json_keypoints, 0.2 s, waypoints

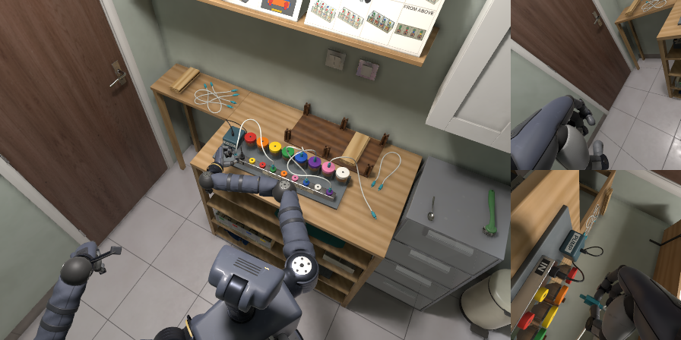R 684 -309 1022, 0 -96 -26, 100 0 2, 2, tips 18 34 107, 18 57 108, 7 45 63, -10 43 55, -22 42 50. L 421 322 1158, 0 1 -100, -100 0 0, 15, tips 17 -26 106, 17 -68 108, 7 -44 74, -10 -41 66, -21 -39 60. Base. Camera -181 59 2204, 51 -27 -81, -50 -87 -3
{"right": {"points": [684.0, -193.0, 1053.2, 673.1, -308.7, 1021.4, 694.8, -308.8, 1021.8], "thumb": [18.0, 34.3, 106.5], "index": [18.4, 57.3, 108.0], "middle": [6.6, 44.7, 62.9], "ring": [-10.3, 43.2, 55.2], "little": [-21.9, 41.8, 50.4]}, "left": {"points": [420.4, 320.7, 1278.4, 403.0, 321.6, 1158.4, 438.0, 321.7, 1158.4], "thumb": [16.8, -25.7, 106.1], "index": [17.1, -67.9, 108.0], "middle": [6.6, -43.6, 74.1], "ring": [-9.7, -40.5, 66.5], "little": [-21.0, -39.0, 59.7]}, "base": [0.0, 0.0, 0.000]}

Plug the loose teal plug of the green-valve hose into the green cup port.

{"right": {"points": [689.6, -195.3, 1055.8, 677.3, -310.9, 1024.6, 697.3, -311.4, 1025.0], "thumb": [20.2, 50.3, 97.0], "index": [21.9, 42.2, 98.2], "middle": [6.6, 44.7, 63.0], "ring": [-10.7, 42.6, 55.8], "little": [-21.8, 42.1, 50.7]}, "left": {"points": [420.3, 320.6, 1278.3, 403.0, 321.5, 1158.3, 437.9, 321.5, 1158.4], "thumb": [16.6, -26.0, 106.2], "index": [16.5, -67.8, 107.9], "middle": [6.6, -43.6, 74.0], "ring": [-9.8, -40.0, 66.2], "little": [-21.1, -38.7, 59.2]}}
